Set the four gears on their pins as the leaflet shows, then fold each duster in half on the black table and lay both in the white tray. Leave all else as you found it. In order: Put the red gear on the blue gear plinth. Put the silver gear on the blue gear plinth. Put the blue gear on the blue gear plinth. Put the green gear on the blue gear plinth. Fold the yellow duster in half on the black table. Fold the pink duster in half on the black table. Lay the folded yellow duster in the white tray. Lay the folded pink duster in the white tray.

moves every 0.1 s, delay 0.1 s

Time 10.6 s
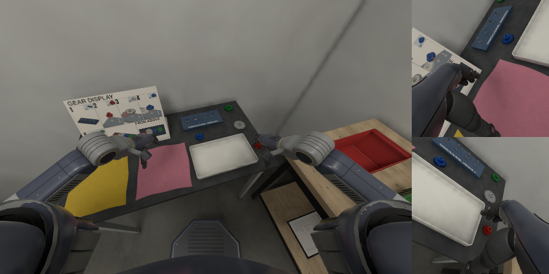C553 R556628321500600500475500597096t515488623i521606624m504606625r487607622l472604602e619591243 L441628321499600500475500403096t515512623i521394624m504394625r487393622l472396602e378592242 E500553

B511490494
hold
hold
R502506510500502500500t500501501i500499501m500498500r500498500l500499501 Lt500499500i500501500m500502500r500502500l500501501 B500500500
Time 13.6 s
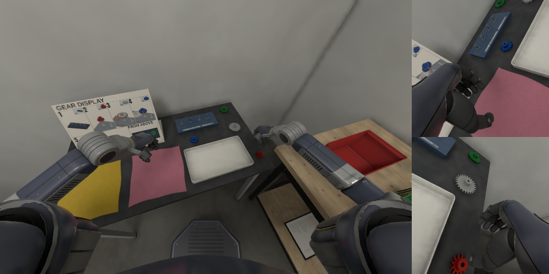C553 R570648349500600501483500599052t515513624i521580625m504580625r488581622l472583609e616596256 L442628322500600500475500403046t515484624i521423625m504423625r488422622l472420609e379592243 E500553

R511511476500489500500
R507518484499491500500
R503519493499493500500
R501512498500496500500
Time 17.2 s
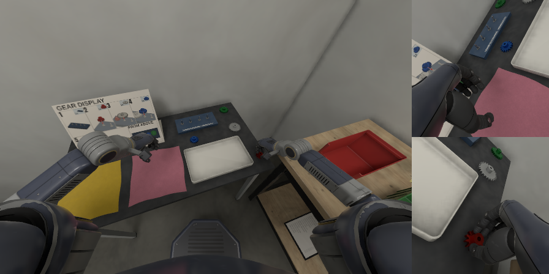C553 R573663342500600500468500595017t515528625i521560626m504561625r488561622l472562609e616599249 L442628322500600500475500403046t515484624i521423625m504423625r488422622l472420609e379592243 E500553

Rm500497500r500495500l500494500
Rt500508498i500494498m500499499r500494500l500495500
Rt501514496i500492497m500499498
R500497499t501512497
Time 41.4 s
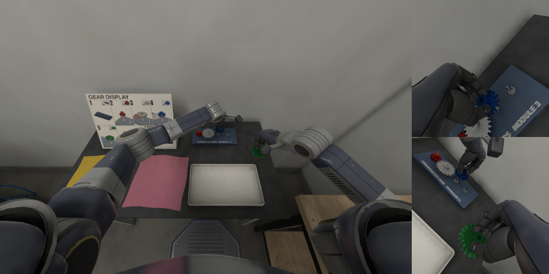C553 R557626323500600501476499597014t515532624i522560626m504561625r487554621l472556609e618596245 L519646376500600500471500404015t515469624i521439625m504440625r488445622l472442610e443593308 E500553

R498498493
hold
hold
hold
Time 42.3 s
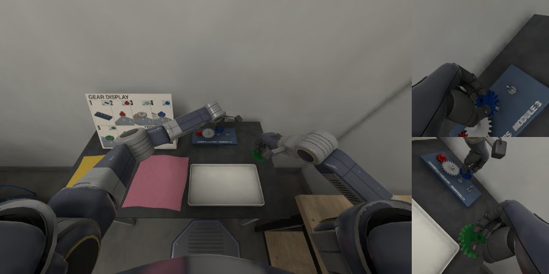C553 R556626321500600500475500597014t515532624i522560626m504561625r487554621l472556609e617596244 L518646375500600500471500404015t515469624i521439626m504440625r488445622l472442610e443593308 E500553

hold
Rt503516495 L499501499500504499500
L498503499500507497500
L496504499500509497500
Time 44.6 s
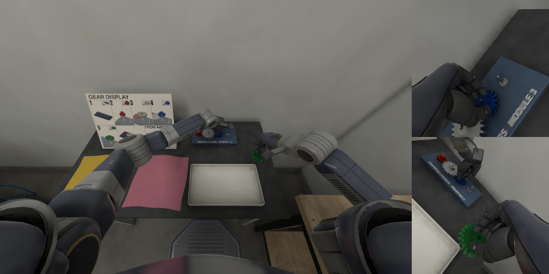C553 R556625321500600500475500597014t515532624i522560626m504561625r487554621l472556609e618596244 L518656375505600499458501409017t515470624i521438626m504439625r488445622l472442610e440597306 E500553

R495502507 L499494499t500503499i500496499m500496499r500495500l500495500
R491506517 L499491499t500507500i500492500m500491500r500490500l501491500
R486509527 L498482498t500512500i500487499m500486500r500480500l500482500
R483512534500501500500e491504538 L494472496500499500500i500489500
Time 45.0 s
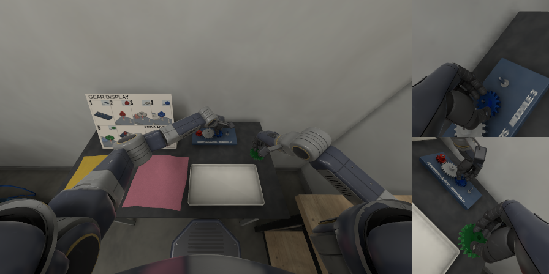C553 R554627327500600500475500597014t515532624i522560626m504561625r487554621l472556609e616597253 L518653376505600499458501409029t515476624i521431626m504432625r488436622l472434610e439596306 E500553

R480514538e487503541 L482471488500497500500t500506500l500489499
R479514540501501500500e484503541 L471475479500497501500
R478514541e481502540 L463482472499498501500
R478514542501501500500e479501538 L459487470499498501500
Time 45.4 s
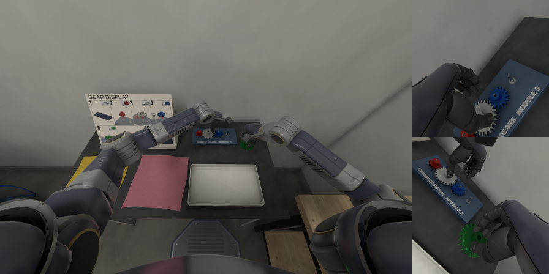C553 R545634344500600499477501597014t516532624i522560626m504561625r487554621l472556609e609598271 L509641369504600500462501408046t515484624i521423626m504423625r488422622l472420609e426596303 E500553

R479515542501502500500e477500536 L458490470500497501500r500501500
R480515541e476499534 L459492470
R481513539e476498531 L459491470499498501500
R483512536501501500500e476497527 L459491470499498501500
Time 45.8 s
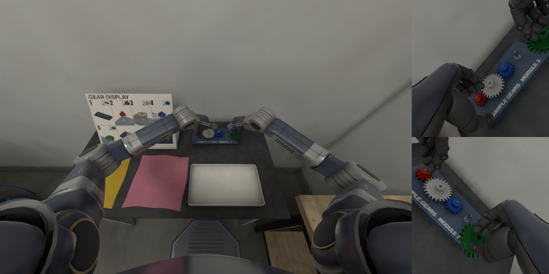C553 R536641363500600499478501598014t516532624i522560626m504561625r487554621l472556609e599598286 L491637356504600500465502406047t515484624i521423626m504423625r488422622l472420609e410600292 E500553

R486509529e479497522 L459491470499498501500
R490507522e484497516 L460491469499498501500e470501468
R495503512 L460491469499497501500e471500466
L459490470500497501500e474500462
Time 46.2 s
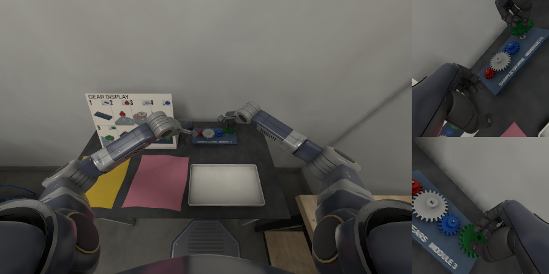C553 R531646375500600499479501598014t516532624i522560626m504561625r487554621l472556609e592596293 L473633343503600500469501405047t515484624i521423626m504423625r488422622l472420609e396602277 E500553

L459490470499498502500e476499460
L460491470499498501500e478497457
L461491471499498501500
L462492472499498501500
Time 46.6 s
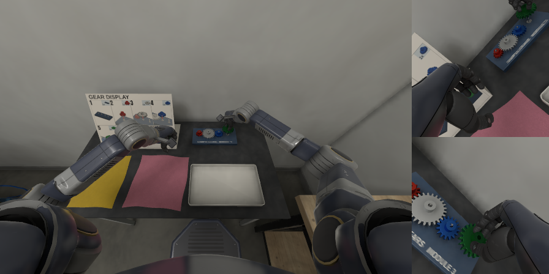C553 R531646375500600500479501598014t516532624i522560626m504561625r487554621l472556609e592596293 L455629331502600500473501404047t515484624i521423626m504423625r488422622l472420609e386601257 E500553

L466492475500498501500
L473494479
L485496488499499501500
hold
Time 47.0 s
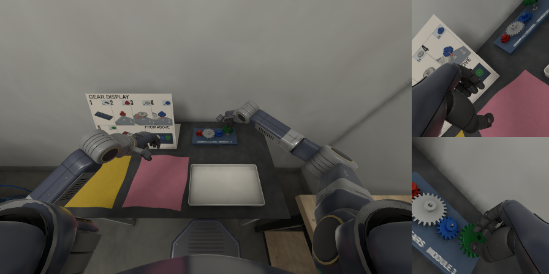C553 R531646375500600500479500598014t516532624i522560626m504561625r487554621l472556609e592596294 L442626321501600501475501403047t515484624i521423626m504423625r488422622l472420609e383600242 E500553

L500500500
hold
hold
hold
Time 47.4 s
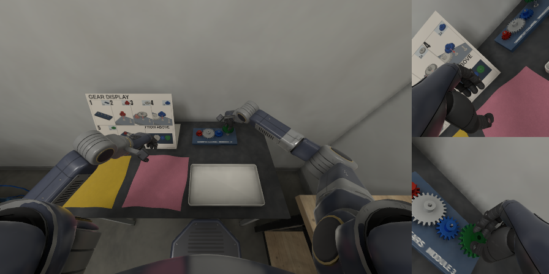C553 R531646375500600500479501598014t516532624i522560626m504561625r487554621l472556609e592596293 L441626321500600500476500403047t515484624i521423626m504423625r488422622l472420609e383600241 E500553

L501499498
R502499499 L502499499
hold
hold
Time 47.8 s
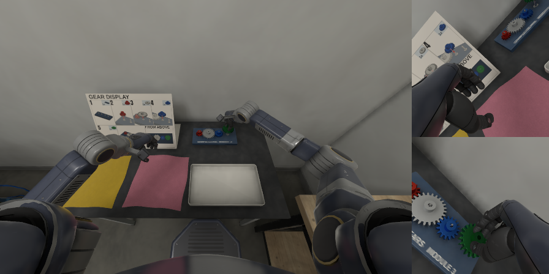C553 R531646375500600500479500598014t516532624i522560626m504561625r487554621l472556609e592596293 L442626321500600500476500403047t515484624i521423626m504423625r488422622l472420609e383600242 E500553

hold
R501501499501496501500
R501503499501493502500t502515495m500494497
R502504499500492501500
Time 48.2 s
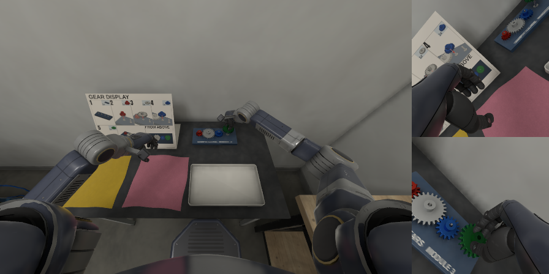C553 R531646376499600500475500597014t516532624i522560626m504560625r487554621l472556609e593597292 L442626321500600500476500403047t515484624i521423626m504423625r488422622l472420609e383600242 E500553

R502504499500492501500
R502505499501495501500
R501506498500498501500 L500500499
R500508499
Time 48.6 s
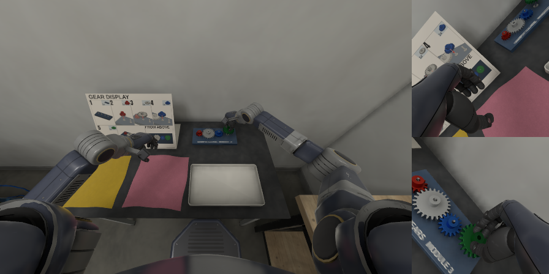C553 R532649375498600500466499594014t516532624i522560626m504560625r487554621l472556609e593598291 L442626321500600500476500403047t515484624i521423626m504423625r488422622l472420609e383600242 E500553

R500509499
R500508499
R501507499
R500507499
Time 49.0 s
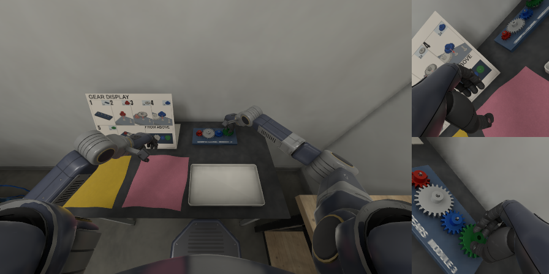C553 R532653375498600500466499594014t516532624i522560626m504560624r487554621l472556609e592600290 L442626321500600500476500403047t515484624i521423626m504423625r488422622l472420609e383600242 E500553

R500506499
R500505499e499499501
R500505499
hold
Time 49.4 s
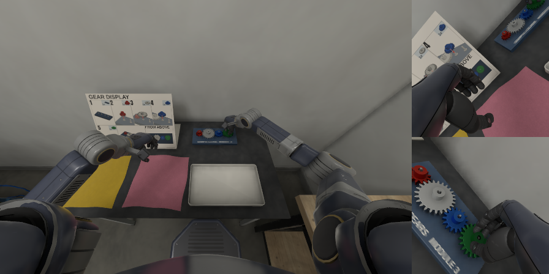C553 R532656376498600500466499594014t516532624i522560626m504560624r487554621l472556609e592600290 L442626321500600500476500403047t515484624i521423626m504423625r488422622l472420609e383600242 E500553

hold
hold
R500498499t501508498i499494498m500498499
R500497499t500499500i500499500m500499500
R501497499t500499500i500502500m500502500r500502500l500502500
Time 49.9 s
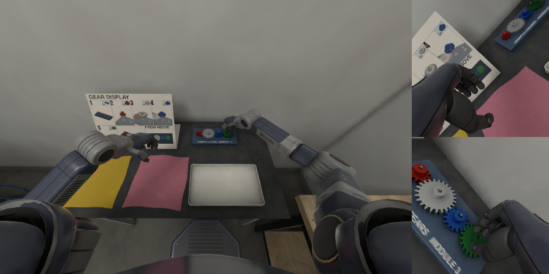C553 R532656376498600500466499594014t515531624i522560626m504560625r487554621l472556609e592600290 L442626321500600500476500403047t515484624i521423626m504423625r488422622l472420609e383600242 E500553

R501497499t500498500i500503500m500503500r500503500l500503500
R500495499t500497500i500504500m500504500r500505500l500505500
R500491498t500493499i500509499m500508500r500512500l500508500
R501481497t500487500i500514500m500514501r500518500l500516500
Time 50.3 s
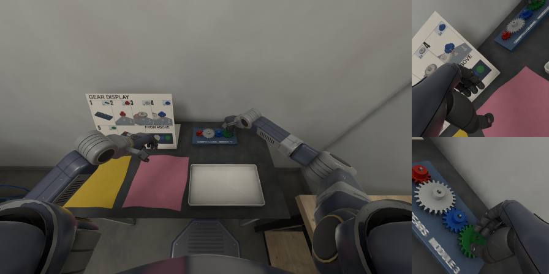C553 R532655375498600500466499594022t515528625i522564626m504564625r487558621l472561609e592600290 L442626321500600500476500403047t515484624i521423626m504423625r488422622l472420609e383600242 E500553

R503471494500501499500t500490500i499512500r500514500l500515500
R509469482500502499500r500511500l501512500e516491493
R515472469500502500500l500507499e523495482
R519477460500502500500e525500474
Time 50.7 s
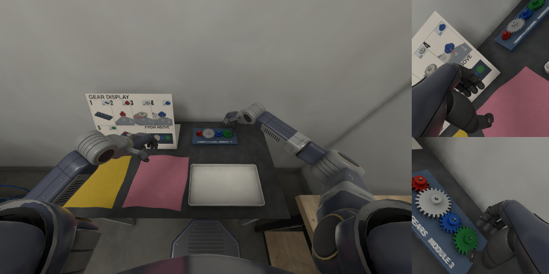C553 R535643370499600501468499595045t515517624i521577626m504577626r487576621l472578610e600597286 L442626321500600500476500403047t515484624i521423626m504423625r488422622l472420609e383600242 E500553

R520483455500502500500l500501500e523503469
R520486454499502499500e522503466
R520486455e520501465
R520486455499502500500e519500463
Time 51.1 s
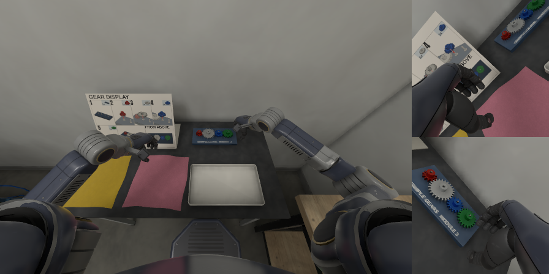C553 R543635351499600501471499596046t515516624i521578626m504577626r487578621l472580609e609598271 L442626321500600500476500403047t515484624i521423626m504423625r488422622l472420609e383600242 E500553

R520486454499502500500
R520486455499502499500
R519486457
R517488462499501500500
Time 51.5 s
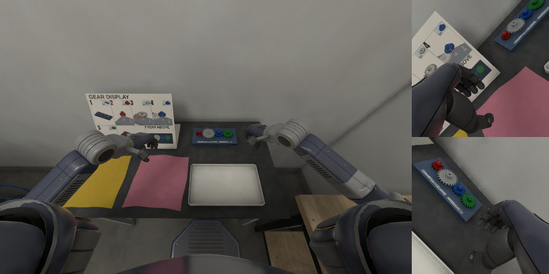C553 R552629332500600501474499597046t515516624i521578626m504577626r487578621l472580609e616598253 L442626321500600500476500403047t515484624i521423626m504423625r488422622l472420609e383600242 E500553

R514491469e507493468
R507495482e504493484
R502498494499500499500e502498497
hold
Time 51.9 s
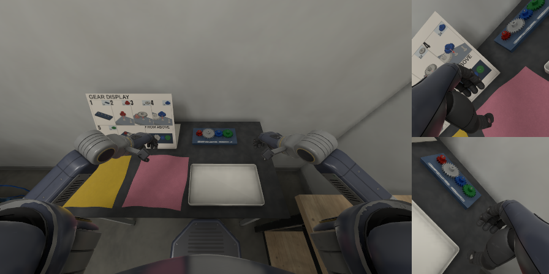C553 R557625322500600501475499597046t515516624i521578626m504577626r487578621l472580609e618596244 L442626321500600500476500403047t515484624i521423626m504423625r488422622l472420609e383600243 E500553

hold
hold
hold
B499502501
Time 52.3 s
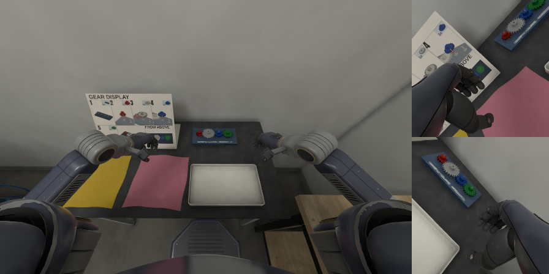C553 R557625322500600500475500597046t515516624i521578626m504577626r487578621l472580609e618596244 L442626321500600500476500403047t515484624i521423626m504423625r488422622l472420609e383600242 E500553

B496510503
B491520506
B487530509
B483539513
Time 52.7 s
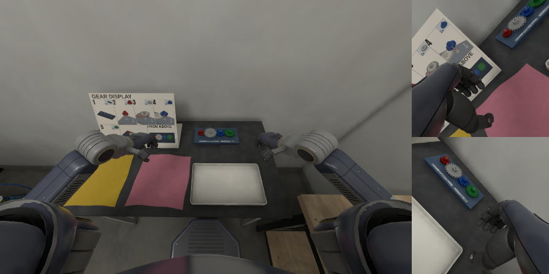C553 R556626321500600500475500597046t515516624i521578626m504577626r487578621l472580609e614596243 L441626321499600500476499403047t515484624i521423626m504423625r488422622l472420609e379600240 E500553

B479547515
B476552516
B475556518
B474558519
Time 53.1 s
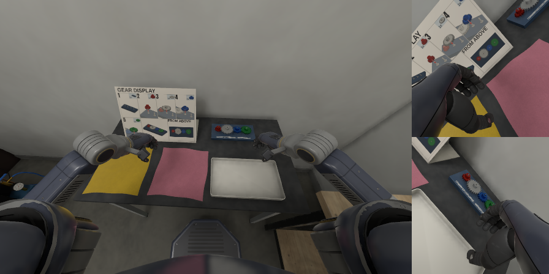C553 R556625321500600500475500597046t515516624i521578626m504577626r487578621l472580609e614596243 L441626321500600500476500403047t515484624i521423626m504423625r488422622l472420609e380600240 E500553

B473558519
B474557518
B475554517
B478549516
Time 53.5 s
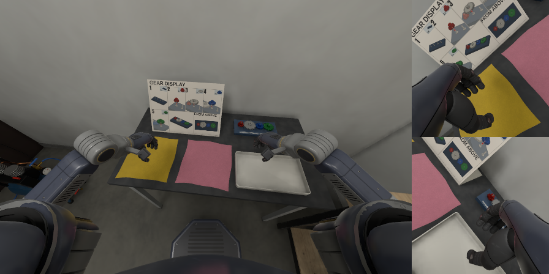C553 R557625322500600500475500597046t515516624i521578626m504577626r487578621l472580609e615596244 L442626321500600500476500403047t515484624i521423626m504423625r488422622l472420609e381600241 E500553

R502500499 B481542514
B485534511
B489525508
B494514504
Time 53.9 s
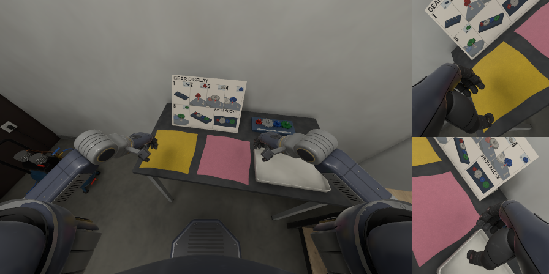C553 R557625322501600500475500597046t515516624i521578626m504577626r487578621l472580609e618596244 L442626322500600500476500403047t515484624i521423626m504423625r488422622l472420609e383600243 E500553

hold
hold
hold
hold
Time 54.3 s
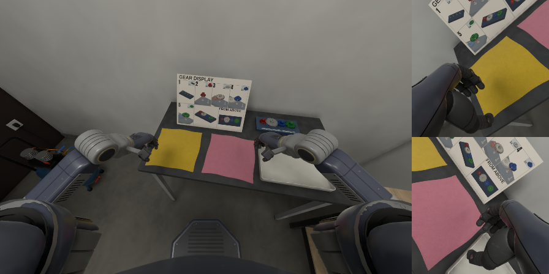C553 R557625322500600500475500597046t515516624i521578626m504577626r487578621l472580609e618596244 L442626321500600500476500403047t515484624i521423626m504423625r488422622l472420609e383600243 E500553

R497498498500500500500
hold
hold
hold
